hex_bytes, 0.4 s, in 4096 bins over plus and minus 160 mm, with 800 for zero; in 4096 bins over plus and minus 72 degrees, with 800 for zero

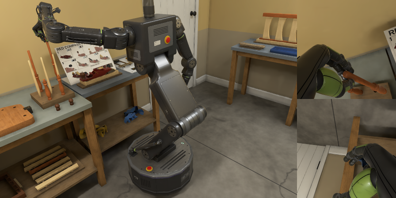R 144 945 1728, -13 -4 99, -20 98 2, 70, tips 15 5 124, 24 89 125, 6 90 126, -10 40 66, -22 39 60. L -695 314 1475, 1 100 2, 87 0 -49, 3, tips 15 -36 124, 24 -59 126, 6 -50 124, -10 -43 56, -22 -42 51. Base. Camera 1443, -3 48 88, 100 7 0

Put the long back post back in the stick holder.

8008008008008008004678008008008008008008008008008008008008008008007C07DE816800800800FFF800800800800800800800800800800800800800800800800800800
